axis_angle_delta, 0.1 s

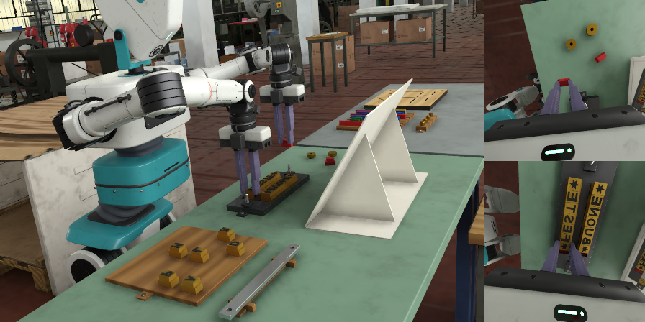R 375 -10 25, 0 0 -100, 99 -14 0, 24. L 380 275 79, 0 0 -100, 99 -13 0, 21. Camera 908 -1158 496, -41 86 -30, 91 40 -10

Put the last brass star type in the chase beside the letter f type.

right position: 0.0 0.0 -0.1; rotation: -0.04 -0.03 -1.00 0.2; gripper: 3.9
left position: 0.0 0.0 0.0; gripper: 1.2
